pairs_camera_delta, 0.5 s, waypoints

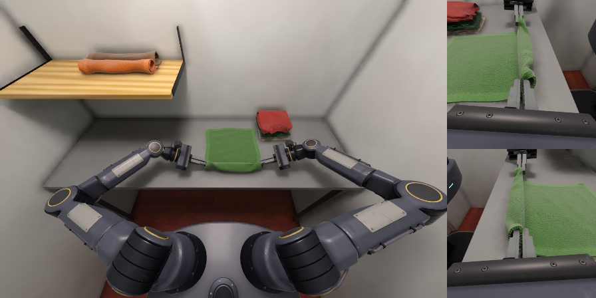R 185 63 728, -89 28 37, -6 -85 52, 3. L -99 65 726, 88 29 37, -6 86 -51, 4. Base. Head 0 52. Camera 1465, 0 -61 -79

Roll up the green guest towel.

R: position x=+1 y=-3 z=-3 rotation rx=-28.5 ry=+6.6 rz=+12.9 grip=-3 | L: position x=+0 y=-3 z=-4 rotation rx=-28.7 ry=-6.7 rz=-12.6 grip=-4 | base forward=+0 left=+0 turn_left=+0.0 | head pan=+0.2 tilt=-0.1
